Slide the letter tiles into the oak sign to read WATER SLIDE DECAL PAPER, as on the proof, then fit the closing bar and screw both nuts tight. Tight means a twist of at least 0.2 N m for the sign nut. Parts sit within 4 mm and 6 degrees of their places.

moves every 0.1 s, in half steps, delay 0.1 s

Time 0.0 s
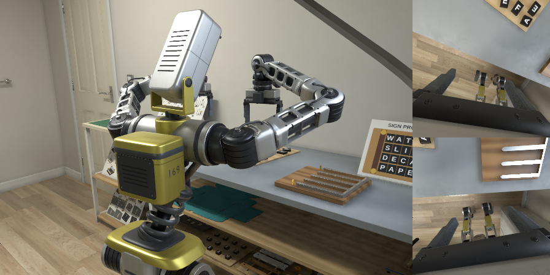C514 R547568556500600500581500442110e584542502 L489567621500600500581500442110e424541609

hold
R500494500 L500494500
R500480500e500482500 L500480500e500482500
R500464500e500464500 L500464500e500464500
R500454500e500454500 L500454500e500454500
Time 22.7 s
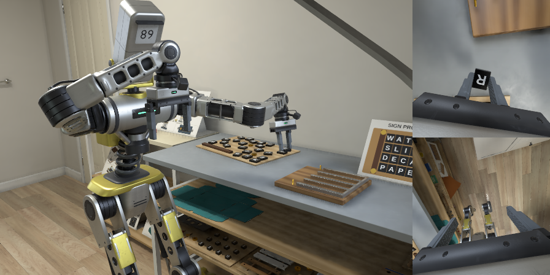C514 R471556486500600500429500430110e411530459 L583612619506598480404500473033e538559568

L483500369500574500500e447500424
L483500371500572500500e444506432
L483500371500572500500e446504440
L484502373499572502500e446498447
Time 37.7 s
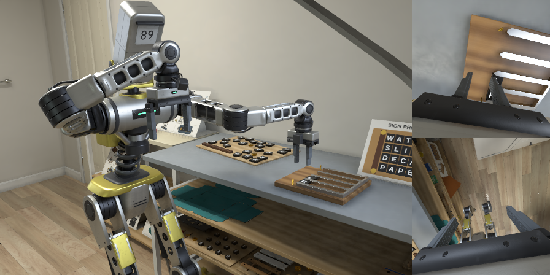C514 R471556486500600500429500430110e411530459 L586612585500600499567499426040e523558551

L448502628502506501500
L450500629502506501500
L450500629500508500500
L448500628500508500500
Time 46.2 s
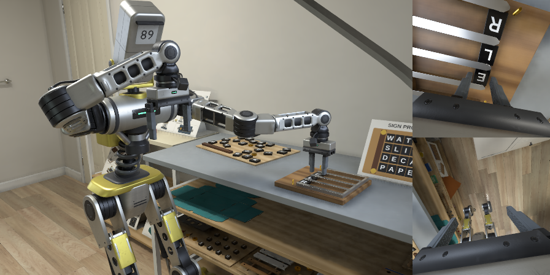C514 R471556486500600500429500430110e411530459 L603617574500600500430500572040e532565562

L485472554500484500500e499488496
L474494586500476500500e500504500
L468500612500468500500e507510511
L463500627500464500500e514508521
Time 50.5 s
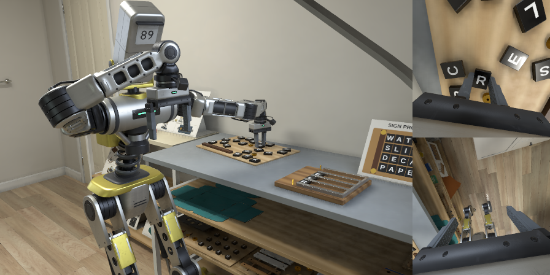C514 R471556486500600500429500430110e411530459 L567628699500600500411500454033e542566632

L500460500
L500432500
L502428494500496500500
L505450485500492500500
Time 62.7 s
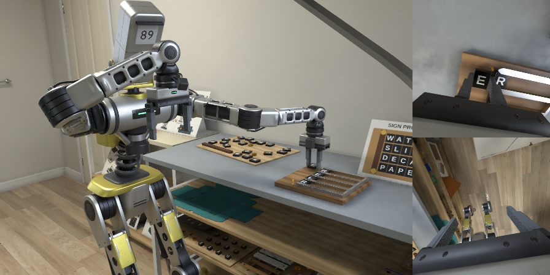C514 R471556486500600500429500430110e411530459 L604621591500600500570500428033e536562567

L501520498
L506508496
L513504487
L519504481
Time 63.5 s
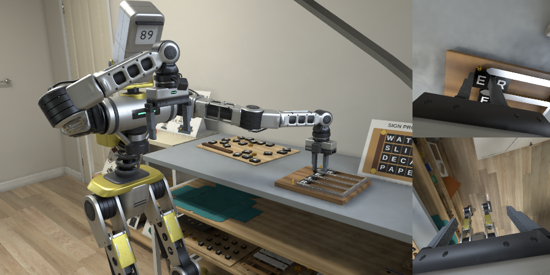C514 R471556486500600500429500430110e411530459 L610624585500600501570501428033e540563573

L516504484
L509504490
hold
hold
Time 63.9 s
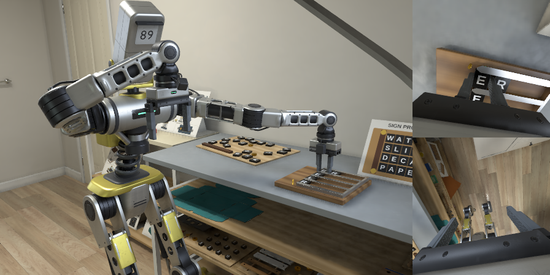C514 R471556486500600500429500430110e411530459 L613624583500600500570500428033e541563576

hold
L500500500
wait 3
L500502500500500500514
L500502500500500500507
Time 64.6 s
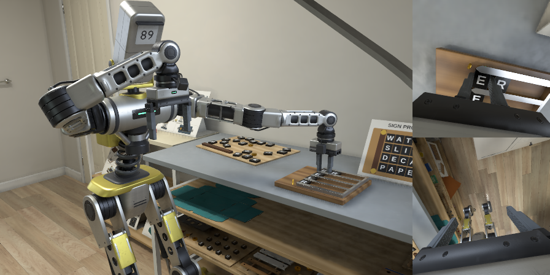C514 R471556486500600500429500430110e411530459 L613624583500600500570500428033e541563576

hold
hold
L500492500
L501478498
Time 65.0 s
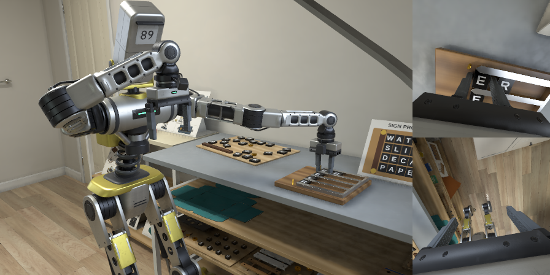C514 R471556486500600500429500430110e411530459 L613624583500600500570500428040e541563576

L501460498
L501442504
L502438520503502497500
L507456549507506492500
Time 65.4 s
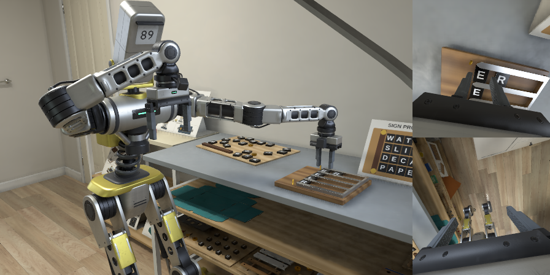C514 R471556486500600500429500430110e411530459 L613616583500600500569500428040e541559575

L515472578511512487500
L519476609516516484500
L522474627517518480500e509498518
L525472632517518478500e511496525
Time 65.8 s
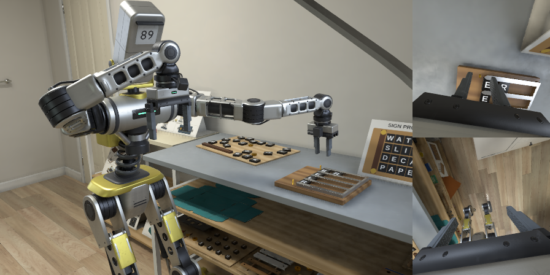C514 R471556486500600500429500430110e411530459 L616608602511599509562500422040e542557576

L524470628516518478500e510498528
L521472618516516478500e513502531
L517476596512512483500e509500530
L510486560507508490500e506498521
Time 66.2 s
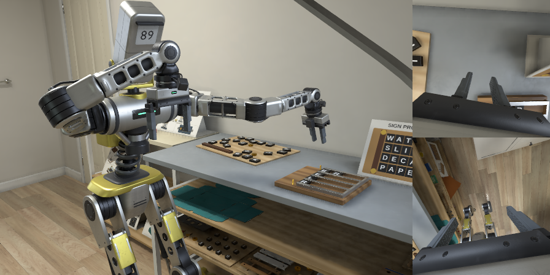C514 R471556486500600500429500430110e411530459 L621602626527595516553499415040e544557581

L505494529504504493500
L503498509
hold
L500500500
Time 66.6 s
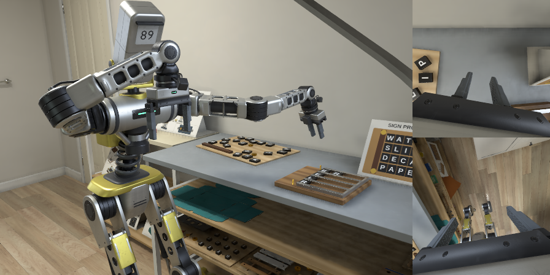C514 R471556486500600500429500430110e411530459 L622600635533593519549500413040e545557584

hold
hold
Le500524506
Le500546515
Le498548518
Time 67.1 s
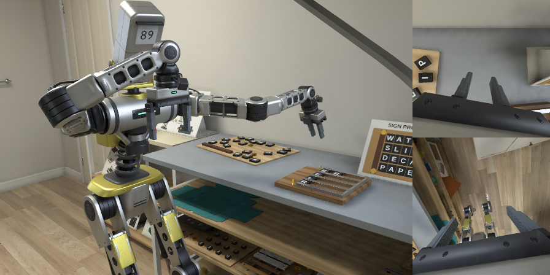C514 R471556486500600500429500430110e411530459 L622600635533593519550500413040e545559584

Le498542520
Le499538523
hold
hold
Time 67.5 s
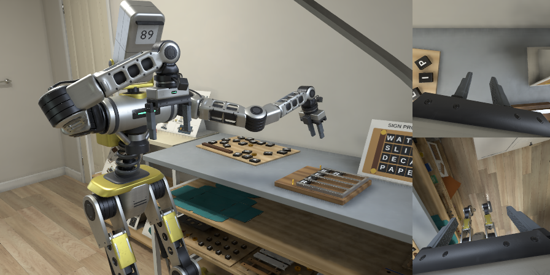C514 R471556486500600500428500430110e411530459 L622600635533593519550500413040e544569589

hold
L493502508499504502500
L485504520498512506500
L466506546494524513500
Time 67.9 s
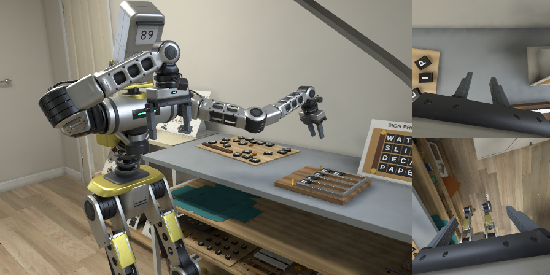C514 R471556486500600500429500430110e411530459 L621600636532593518548500412040e544569590

L447510573491538520500
L432512594491548527500
L425512604492552531500
L421512607495554534500
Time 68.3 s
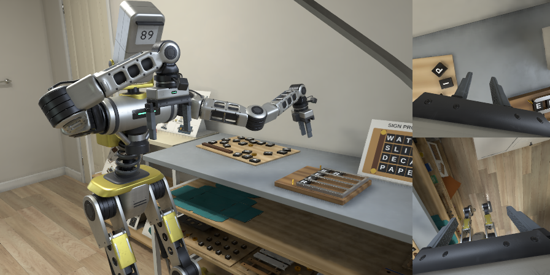C514 R471556486500600500429500430110e411530459 L611602649523597506525501403040e546568601

L418512610500554534500
L420512611502554532500
L420512613507554532500
L421510615509554532500
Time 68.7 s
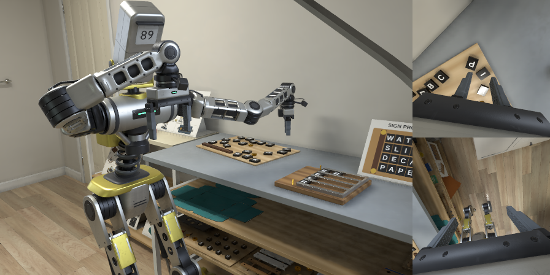C514 R471556486500600500429500430110e411530459 L594605673499600500485500401040e544567624

L422508618513556531500
L422508618516556528500
L424510618519554527500
L426508619522554524500e478526529
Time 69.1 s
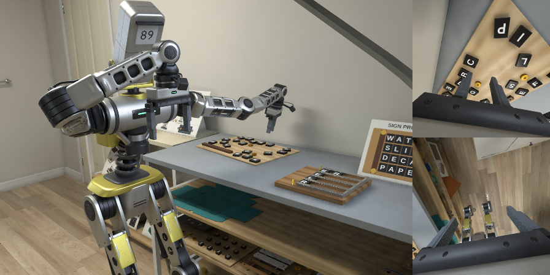C514 R471556486500600500429500430110e411530459 L577607698479597514446500416040e538566641

L427508622524554523500e480536517
L430508620527554521500
L432508621530554518500
L434512620531554514500
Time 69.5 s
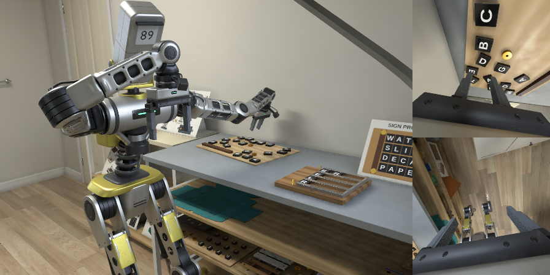C514 R471556486500600500429500430110e411530459 L561609724474588539417500444040e533572646

L438520608530550512500
L453538581525536508500
L471552552515522505500
L486548525508510502500
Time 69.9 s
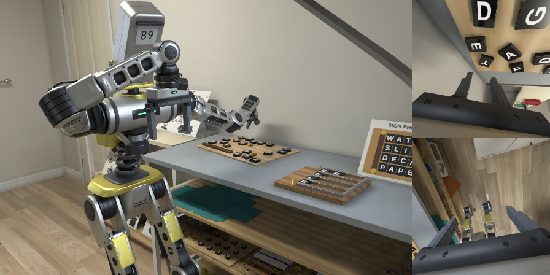C514 R471556486500600500429500430110e411530459 L549615748486576563403500478040e525584649

L493532508
L498518499503500499500
hold
hold
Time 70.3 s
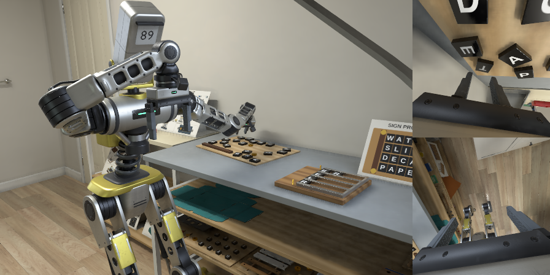C514 R471556486500600500429500430110e411530459 L547620750487574566402500481040e524586649

hold
L500510500
L500522500
L498528499
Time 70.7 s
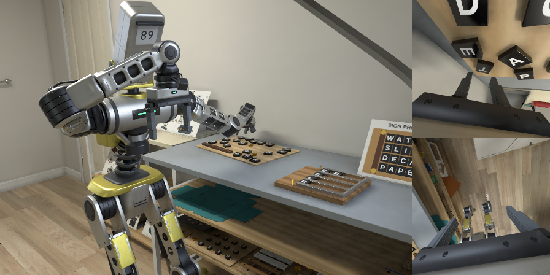C514 R471556486500600500429500430110e411530459 L547622750487574566402501481040e523587649

L498524499
L501514498
L501506498
hold
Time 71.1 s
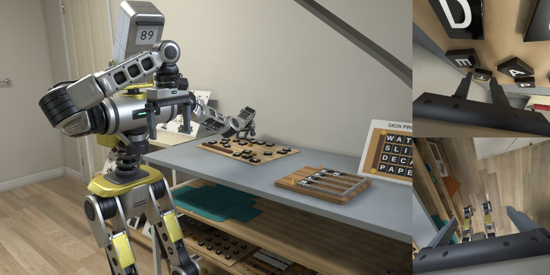C514 R471556486500600500429500430110e411530459 L547626750487574566402500480040e523588649

hold
L500500500500500500485
hold
hold
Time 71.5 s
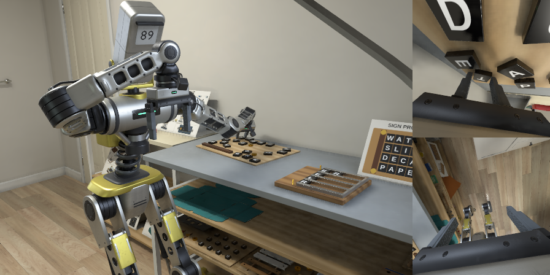C514 R471556486500600500429500430110e411530459 L547626749487574566402500480033e523588648

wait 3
L500498500500500500490
L500486500
L502468501
L500442500
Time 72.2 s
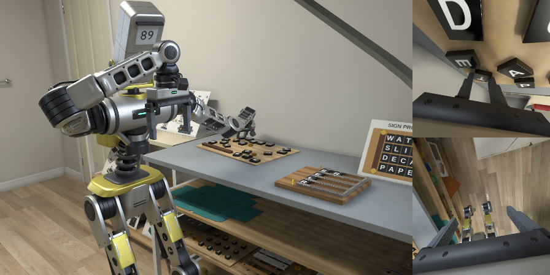C514 R471556486500600500429500430110e411530459 L547624749487574566402500481033e523588648

L501424498
L504438487500504500500e518486489
L512466468499506502500
L525490435499512502500
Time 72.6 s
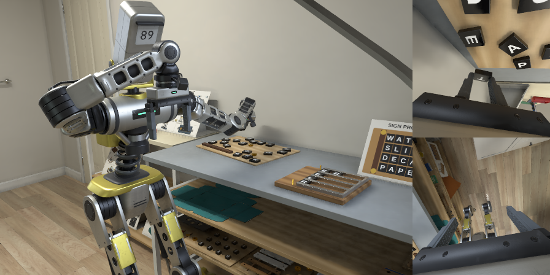C514 R471556486500600500429500430110e411530459 L548612748488574566402501482033e526585647

L538498403500518500500
L545500380500522500500
L547500372500524500500
L548502370500524500500
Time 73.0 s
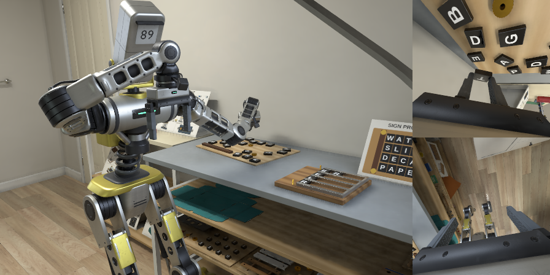C514 R471556486500600500429500430110e411530459 L555610729496574567400500494033e528595632

L551502369498524499500e495536404
L551502369497524501500e492528407
L548502370499522502500e486524413
L546502370500522500500e479520415
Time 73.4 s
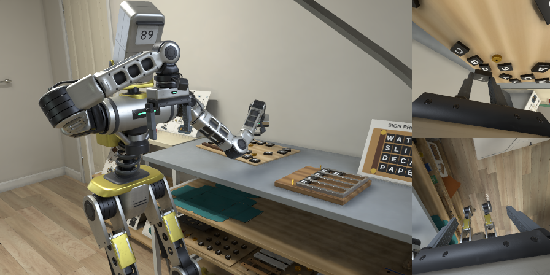C514 R471556486500600500429500430110e411530459 L566610701508574566401500512033e527604611

L548502370500524500500e478514419
L549502369499524502500
L549502369499524502500
L548502370500524500500
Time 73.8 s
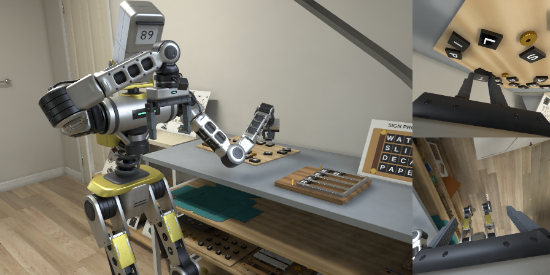C514 R471556486500600500429500430110e411530459 L576610673519574564404500529033e522607594

L548502370500524500500
L548502370500524500500e476492438
L549502369498524499500
L549502369498524499500
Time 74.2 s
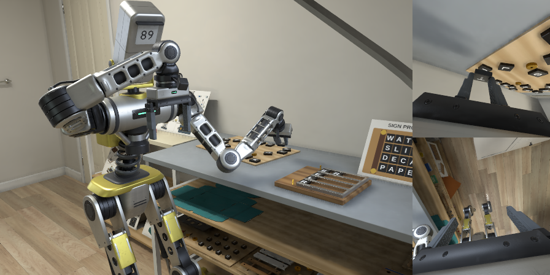C514 R471556486500600500429500430110e411530459 L587610641532574559412500548033e515606577

L547502368500524500500
L549500369500524500500
L548502370500522500500
L543510379500522500500e493480464
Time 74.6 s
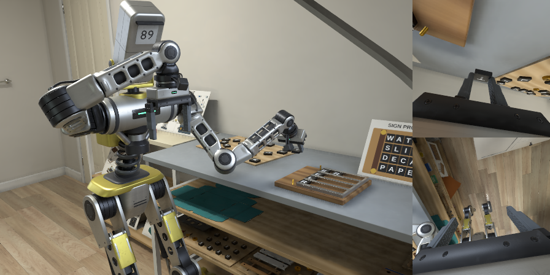C514 R471556486500600500429500430110e411530459 L596610616541574554420500561033e513604570

L537522392500520500500
L526530426498514499500
L515534461498508499500
L506522487
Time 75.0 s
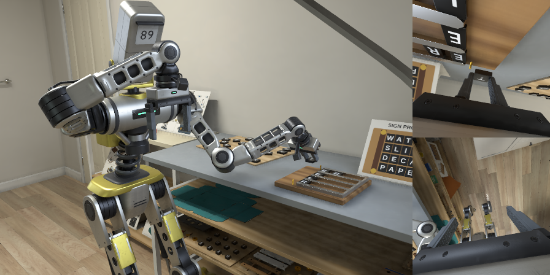C514 R471556486500600500429500430110e411530459 L604614594547574548429499571033e512601565

L501508496
hold
hold
L499506502
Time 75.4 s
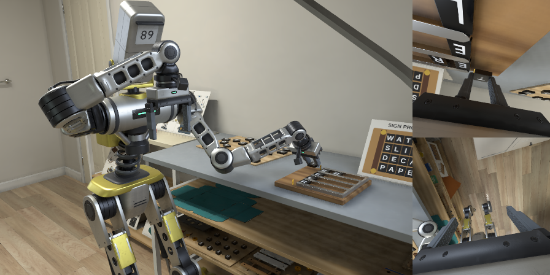C514 R471556486500600500429500430110e411530459 L605617592548574547430500572033e511602565

L501514504
L501526503
L500530500
L501520498
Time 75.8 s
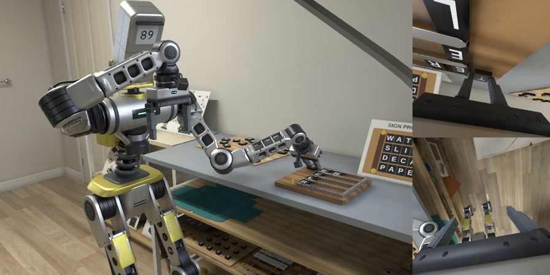C514 R471556486500600500429500430110e411530459 L605621592548574547430500572033e510603566

L504508495
L512504489
L519504481
L523504476
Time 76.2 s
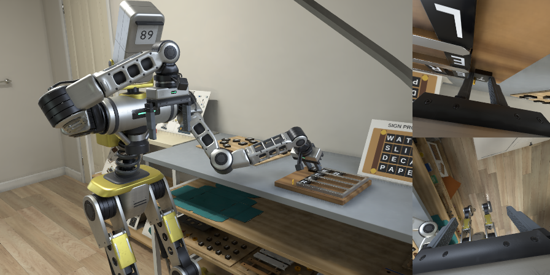C514 R471556486500600500429500430110e411530459 L607622590548574547430500571033e512602566

L526504473
L526504473
L523504476
L516504482
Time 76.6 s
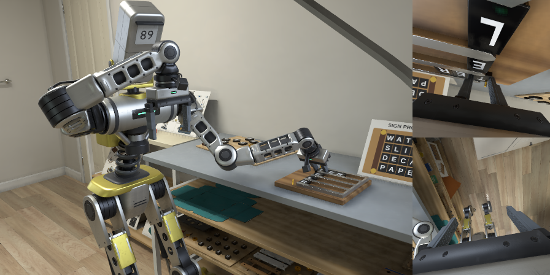C514 R471556486500600500429500430110e411530459 L612622586548574547430500571033e515599566

L509504490
hold
hold
L500500500
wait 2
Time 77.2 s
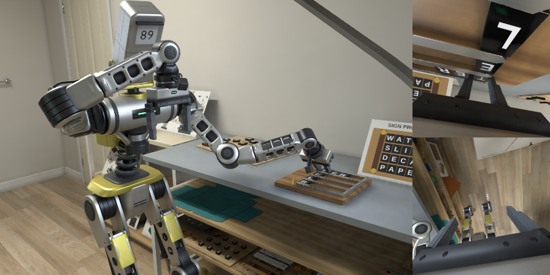C514 R471556486500600500429500430110e411530459 L613622584548574547430500572033e517598566

hold
L500502500500500500514
L500502500500500500507
hold
hold
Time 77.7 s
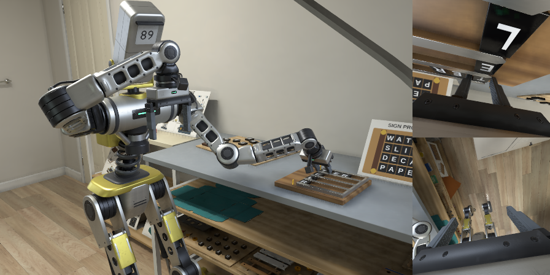C514 R471556486500600500429500430110e411530459 L613623584548574547430500572040e517598566

L500498500
L500484500
L503466499
L499448502500498500500
L497440510499494502500
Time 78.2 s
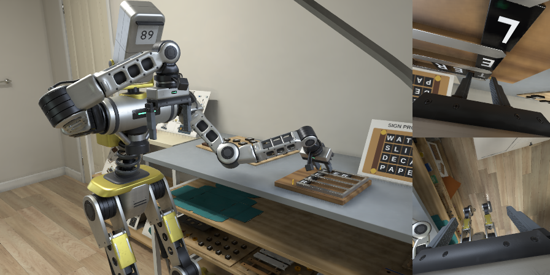C514 R471556486500600500429500430110e411530459 L613618584548574547430500572040e518596565

L484456537494480506500
L469484570486462510500
L457502602479446514500
L449504620474434515500
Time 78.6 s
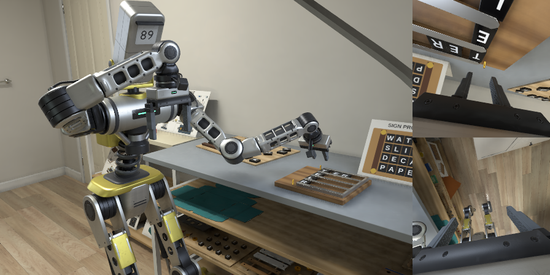C514 R471556486500600500429500430110e411530459 L609611594534580550417500556040e523591567

L442504626471428512500e547472538
L442502626468428509500e549470545
L445502625467428504500e551466552
L450502623468428500500e550456554
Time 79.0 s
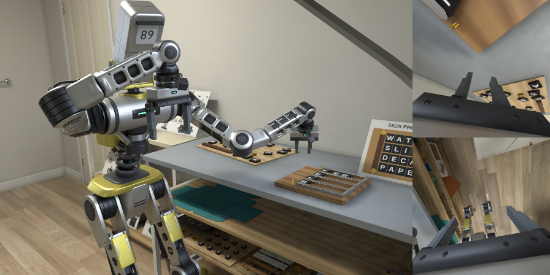C514 R471556486500600500428500430110e411530459 L597612622503592539400501507040e534585577

L451500621468428494500e549444556
L453502621470428490500e546442567
L454502622471428486500e540452584
L456500623474428483500e531464598
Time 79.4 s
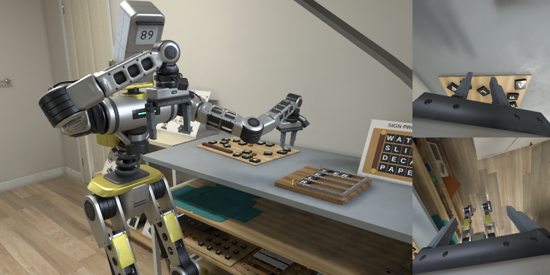C514 R471556486500600500429500430110e411530459 L587612645493598517408501460040e541576587

L458498623477428480500e523464604
L462498624478430476500
L463498627483430474500
L462498631486428470500
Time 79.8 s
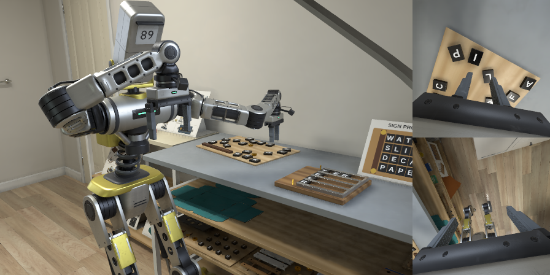C514 R471556486500600500429500430110e411530459 L579612671504600497442500418040e546568608

L464498631491428468500
L463496633495428469500
L463496635500428468500
L462496639504428468500
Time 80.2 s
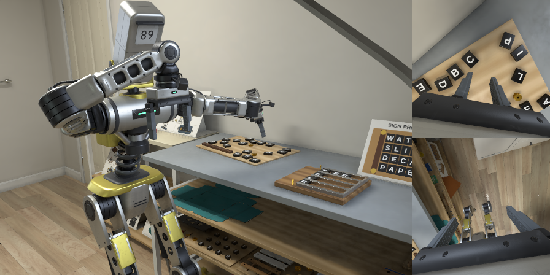C514 R471556486500600500429500430110e411530459 L571612700529596498493500400040e543562630

L462498639510430470500
L461502634514434471500
L468522605512446476500
L479542573509462486500
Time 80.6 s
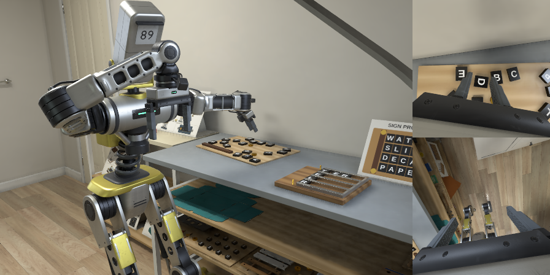C514 R471556486500600500429500430110e411530459 L561612732546585525548499412040e535557648

L490544537508480494500
L498532514
L502518501
hold
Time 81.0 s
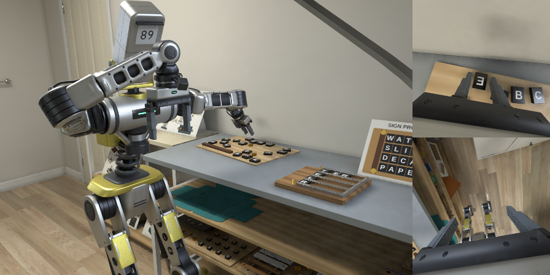C514 R471556486500600500429500430110e411530459 L559620739547582534559500419040e533557651

L501502498
hold
hold
L501510498
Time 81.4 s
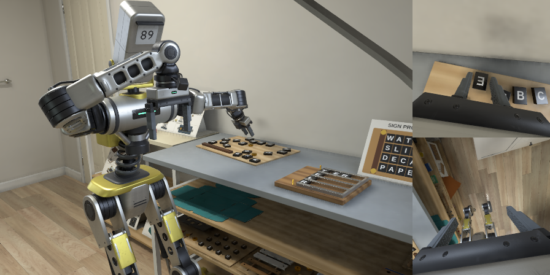C514 R471556486500600500429500430110e411530459 L559621739546582534559500419040e533557651

L501520496
L501526498
L498526499
L500516500
